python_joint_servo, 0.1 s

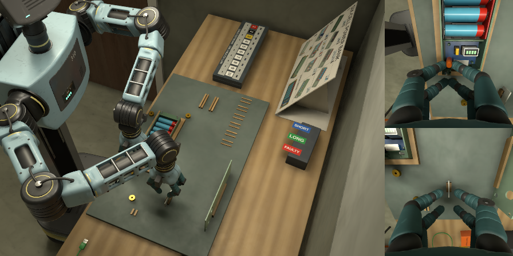R joints 99 50 -97 99 -84 88 -124, 492 -220 104, 0 2 -100, 99 -14 -1, 18, tips 19 -17 131, 19 17 131, -19 17 131, -19 -17 131. L joints 104 -5 -106 92 -75 73 84, 350 -109 57, -1 0 -100, 99 -15 -1, 7, tips 19 12 130, 19 -11 131, -19 -7 129, -19 5 128. Torso joints 635. Base. Camera 716 -782 1199, -15 58 -80, 97 25 0
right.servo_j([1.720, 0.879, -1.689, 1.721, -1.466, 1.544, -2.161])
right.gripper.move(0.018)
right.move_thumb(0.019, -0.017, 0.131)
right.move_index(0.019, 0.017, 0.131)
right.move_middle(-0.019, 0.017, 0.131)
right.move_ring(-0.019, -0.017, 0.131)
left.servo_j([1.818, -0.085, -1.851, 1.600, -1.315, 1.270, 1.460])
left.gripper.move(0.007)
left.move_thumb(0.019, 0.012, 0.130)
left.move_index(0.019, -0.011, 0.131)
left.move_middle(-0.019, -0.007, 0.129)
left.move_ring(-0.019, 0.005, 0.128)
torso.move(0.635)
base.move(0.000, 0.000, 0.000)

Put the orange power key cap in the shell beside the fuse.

right.servo_j([1.717, 0.880, -1.690, 1.722, -1.469, 1.540, -2.161])
left.gripper.move(0.000)
left.move_thumb(0.019, 0.006, 0.128)
left.move_index(0.019, -0.002, 0.127)
left.move_middle(-0.019, -0.002, 0.127)
left.move_ring(-0.019, 0.000, 0.126)
